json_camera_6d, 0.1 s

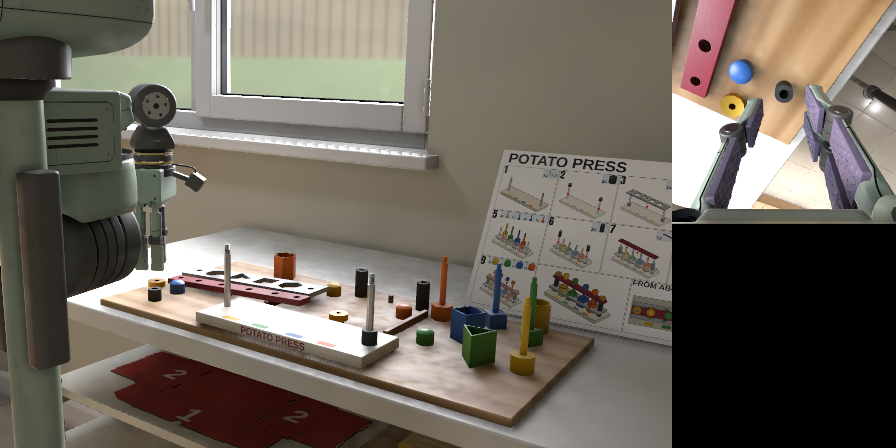R -299 52 1209, -2 98 19, -9 19 -98, 38. Base. Camera 1184, 3 -98 -19
{"arm": {"position": [-0.299, 0.052, 1.209], "rotation": [0.996, 0.042, -0.083, -0.090, 0.191, -0.978], "gripper": 0.038}, "base": [0.000, 0.000, 0.000]}

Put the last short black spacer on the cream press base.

{"arm": {"position": [-0.301, 0.064, 1.212], "rotation": [0.995, 0.047, -0.083, -0.091, 0.195, -0.977], "gripper": 0.038}, "base": [0.000, 0.000, 0.000]}
